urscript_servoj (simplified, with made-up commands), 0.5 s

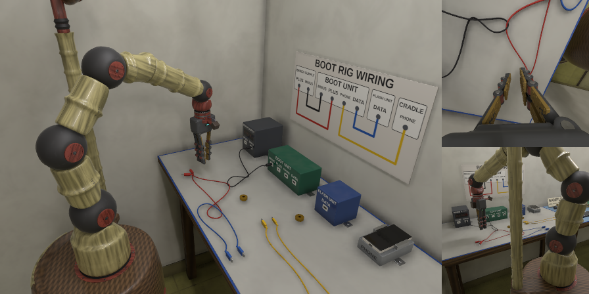R joints -54 -10 43 85 0 62 -78, 330 410 914, 0 0 -100, -74 -67 0, 22. Torso joints 33. Base. Camera 413 -717 1529, -1 89 -45, 100 0 -2
servoj([-0.9393, -0.1716, 0.7450, 1.4844, -0.0019, 1.0780, -1.3613])
rq_move(212)
set_torso([0.033])
set_base([0.000, 0.000, 0.0000])

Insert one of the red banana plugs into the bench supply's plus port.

servoj([-1.0622, -0.2651, 0.7626, 1.5886, 0.0069, 1.0487, -1.7997])
